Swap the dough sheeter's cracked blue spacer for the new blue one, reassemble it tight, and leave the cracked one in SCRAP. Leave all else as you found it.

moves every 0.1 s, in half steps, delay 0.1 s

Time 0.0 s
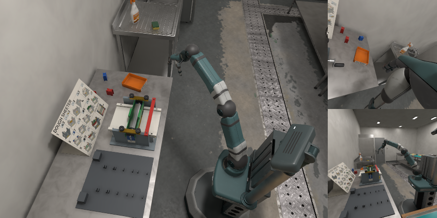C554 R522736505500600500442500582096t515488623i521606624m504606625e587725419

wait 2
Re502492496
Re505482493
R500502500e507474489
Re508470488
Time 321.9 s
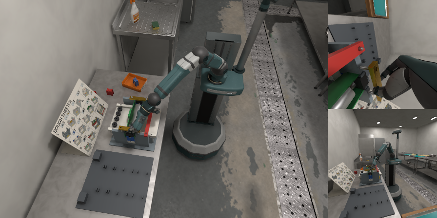C554 R456772414432573509486499401010t516528624i517562626m507545563e555696491

R500512500
hold
R502500501
hold
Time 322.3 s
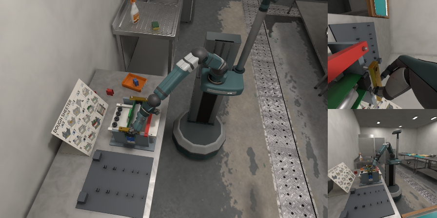C554 R456775414432573509486499401010t516528624i517562626m507545563e554697491

hold
R500512500
R498526499
R498528499
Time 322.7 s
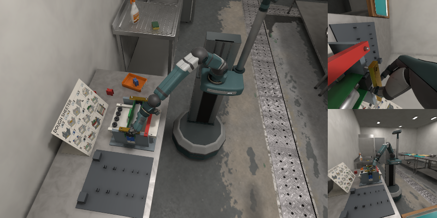C554 R456775414432573509486499401010t516528624i517562626m507545563e554697490

R500520500
hold
hold
hold
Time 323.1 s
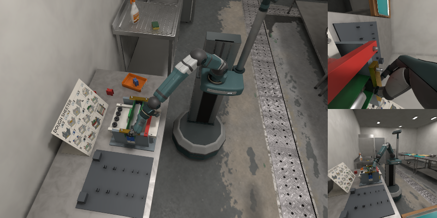C554 R456780414432573509486499401010t516528624i517562626m507545563e552699489

hold
hold
Rt502516495i501485495
R500500500t501508498i500493498
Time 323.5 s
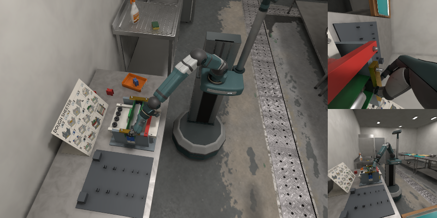C554 R456780414432573509486499401010t516528624i517562626m507545563e553699489

Rt500499500i501500500
Rt500498500i501503500
Rt500496500i501504500
Rt500491500i500511500m500499503
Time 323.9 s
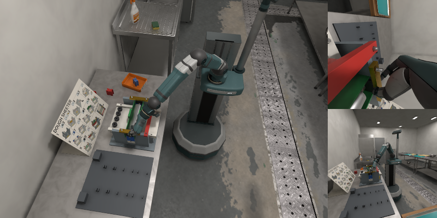C554 R456780414432573509486499401014t516526625i517564626m507545563e552699489

Ri499510500m500499507
Rt500496500i499507500m499499509
Ri499502500
Rt499502500m499500505
